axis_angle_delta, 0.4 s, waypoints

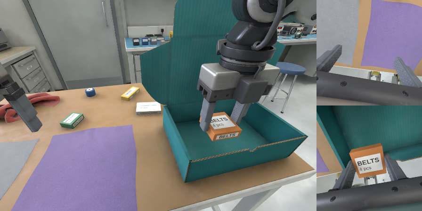R 315 -174 133, -1 0 -100, 4 -100 0, 59. L 349 253 148, 0 0 -100, 0 -100 0, 110. Base. Head -9 36. Camera 127 -13 327, 80 -12 -58, -15 -99 0

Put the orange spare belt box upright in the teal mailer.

right position: 1.0 1.3 -5.0; rotation: 0.32 -0.06 0.95 1.6; gripper: 5.6
left position: 0.0 0.0 0.0
base: 0.0 0.0 0.0
